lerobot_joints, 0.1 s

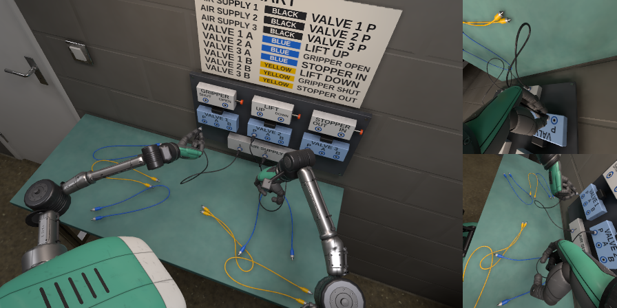R joints 117 49 -85 84 111 -92 -20, 529 -205 222, -24 -22 -95, 45 84 -31, 12, tips 17 28 106, 17 67 108, 6 43 74, -10 40 66, -21 39 59. L joints 96 46 -75 103 52 -51 -96, 689 105 229, 100 -1 0, 1 58 81, 3, tips 14 -38 125, 25 -56 126, 7 -57 126, -10 -43 56, -22 -41 51. Torso joints 182. Base. Camera 39 -258 1104, 56 20 -80, 33 -94 -1
{"right_j1.pos": 117.3, "right_j2.pos": 48.7, "right_j3.pos": -85.0, "right_j4.pos": 83.7, "right_j5.pos": 111.3, "right_j6.pos": -91.9, "right_j7.pos": -20.0, "right_grip.pos": 13, "right_thumb_x.pos": 17.1, "right_thumb_y.pos": 27.7, "right_thumb_z.pos": 106.1, "right_index_x.pos": 17.3, "right_index_y.pos": 66.5, "right_index_z.pos": 107.6, "right_middle_x.pos": 6.3, "right_middle_y.pos": 43.4, "right_middle_z.pos": 74.2, "right_ring_x.pos": -10.1, "right_ring_y.pos": 40.4, "right_ring_z.pos": 66.1, "right_little_x.pos": -21.3, "right_little_y.pos": 39.4, "right_little_z.pos": 59.2, "left_j1.pos": 96.2, "left_j2.pos": 45.5, "left_j3.pos": -75.4, "left_j4.pos": 102.9, "left_j5.pos": 51.6, "left_j6.pos": -51.0, "left_j7.pos": -95.5, "left_grip.pos": 4, "left_thumb_x.pos": 14.1, "left_thumb_y.pos": -37.7, "left_thumb_z.pos": 124.8, "left_index_x.pos": 24.6, "left_index_y.pos": -55.5, "left_index_z.pos": 126.2, "left_middle_x.pos": 6.8, "left_middle_y.pos": -56.6, "left_middle_z.pos": 125.9, "left_ring_x.pos": -9.9, "left_ring_y.pos": -42.9, "left_ring_z.pos": 55.9, "left_little_x.pos": -21.7, "left_little_y.pos": -41.5, "left_little_z.pos": 50.8, "t1.pos": 181.8, "forward.pos": 0.0, "left.pos": 0.0, "turn_left.pos": 0.0}

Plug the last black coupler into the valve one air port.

{"right_j1.pos": 117.3, "right_j2.pos": 48.6, "right_j3.pos": -85.0, "right_j4.pos": 83.6, "right_j5.pos": 111.3, "right_j6.pos": -91.9, "right_j7.pos": -20.0, "right_grip.pos": 13, "right_thumb_x.pos": 17.1, "right_thumb_y.pos": 27.7, "right_thumb_z.pos": 106.1, "right_index_x.pos": 17.4, "right_index_y.pos": 66.6, "right_index_z.pos": 107.4, "right_middle_x.pos": 6.3, "right_middle_y.pos": 43.5, "right_middle_z.pos": 74.4, "right_ring_x.pos": -10.2, "right_ring_y.pos": 40.5, "right_ring_z.pos": 66.2, "right_little_x.pos": -21.0, "right_little_y.pos": 39.4, "right_little_z.pos": 59.2, "left_j1.pos": 96.2, "left_j2.pos": 45.5, "left_j3.pos": -75.4, "left_j4.pos": 102.7, "left_j5.pos": 51.7, "left_j6.pos": -50.9, "left_j7.pos": -95.7, "left_grip.pos": 0, "left_thumb_x.pos": 16.1, "left_thumb_y.pos": -48.7, "left_thumb_z.pos": 121.8, "left_index_x.pos": 22.4, "left_index_y.pos": -48.5, "left_index_z.pos": 124.1, "left_middle_x.pos": 5.8, "left_middle_y.pos": -51.6, "left_middle_z.pos": 123.9, "left_ring_x.pos": -10.0, "left_ring_y.pos": -43.1, "left_ring_z.pos": 55.8, "left_little_x.pos": -21.2, "left_little_y.pos": -41.1, "left_little_z.pos": 51.4, "t1.pos": 181.9, "forward.pos": 0.0, "left.pos": 0.0, "turn_left.pos": 0.0}
